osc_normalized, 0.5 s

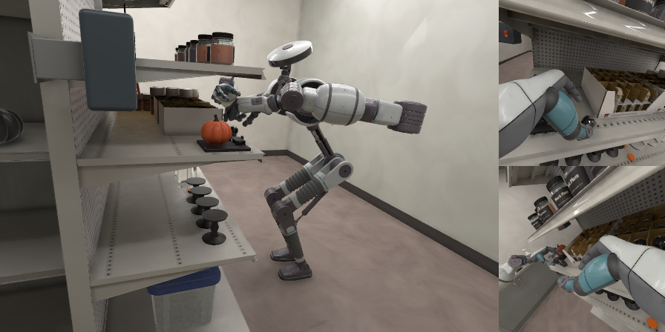R 466 47 1083, -42 79 -44, 87 50 7, 60, tips 62 30 150, 30 90 154, 6 130 154. L 496 444 1036, 31 -65 -70, -95 -22 -21, 42, tips 21 -15 153, 22 -101 155, 9 -54 92. Camera 682 1632 1217, -20 -94 -29, -98 19 7

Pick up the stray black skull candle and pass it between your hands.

[0.000, 0.000, 0.000, 0.000, 0.000, 0.000, 0.00, 0.000, 0.000, 0.000, 0.000, 0.000, 0.000, 0.000, 0.000, 0.000, 0.015, -0.026, 0.015, 0.495, -0.075, -0.258, 0.28, 0.000, 0.000, 0.000, 0.000, 0.000, 0.000, 0.000, 0.000, 0.000]
